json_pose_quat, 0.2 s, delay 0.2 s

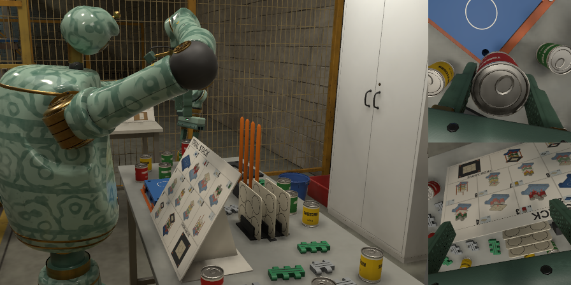R 325 -126 397, 0 0 -100, 0 100 0, 110. L 443 381 166, -17 -9 -98, -52 86 1, 52. Base. Camera 119 -1180 563, 26 94 -23, 96 -26 1
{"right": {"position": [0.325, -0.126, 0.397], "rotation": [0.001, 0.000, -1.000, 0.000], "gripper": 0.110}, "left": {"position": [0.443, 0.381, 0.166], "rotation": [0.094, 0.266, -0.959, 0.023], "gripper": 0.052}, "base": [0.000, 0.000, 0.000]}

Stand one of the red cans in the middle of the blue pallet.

{"left": {"position": [0.398, 0.295, 0.163], "rotation": [0.094, 0.278, -0.956, 0.027], "gripper": 0.041}}
